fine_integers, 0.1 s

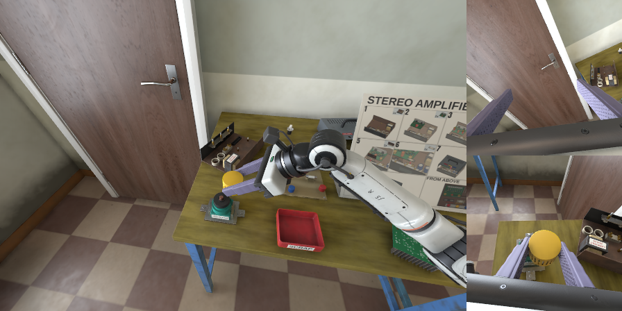R 467 -76 915, 38 61 -69, 85 -53 0, 55. L 360 306 1289, 92 -24 -32, -34 -88 -33, 128. Base. Head -11 43. Camera 151 -16 1318, 72 -14 -68, -19 -98 0
46726,-7553,91475,-22552,-12580,-9655,5499,35973,30564,128900,-23954,7472,-17900,12800,0,0,0,-1927,7518

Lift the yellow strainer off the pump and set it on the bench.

48587,-12379,90075,-23058,-11954,-9871,4544,35967,30528,128918,-23954,7470,-17894,12800,-7,0,0,-1921,7517
